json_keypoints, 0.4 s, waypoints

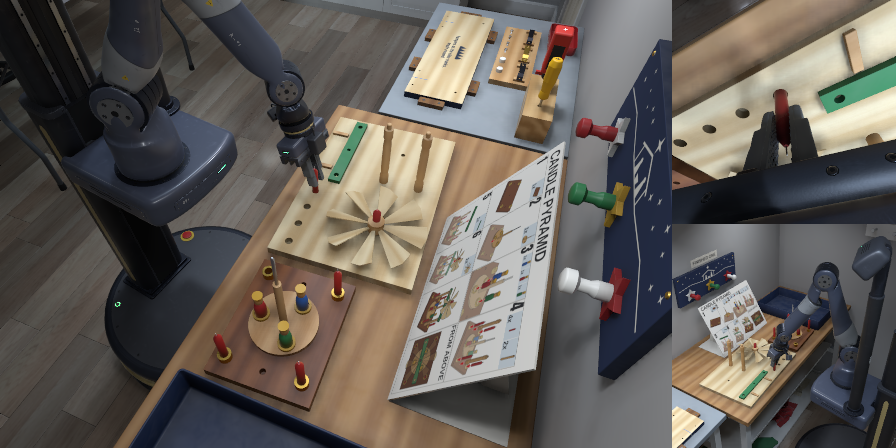R 400 143 59, 27 0 -96, 0 100 0, 14. Base. Camera 811 -456 774, -33 55 -77, 86 51 0
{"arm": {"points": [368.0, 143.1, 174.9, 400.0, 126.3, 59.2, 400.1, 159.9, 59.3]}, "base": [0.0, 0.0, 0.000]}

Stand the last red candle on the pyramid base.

{"arm": {"points": [367.7, 143.3, 182.4, 399.7, 129.8, 66.7, 399.7, 156.6, 66.7]}, "base": [0.1, 0.1, 0.000]}
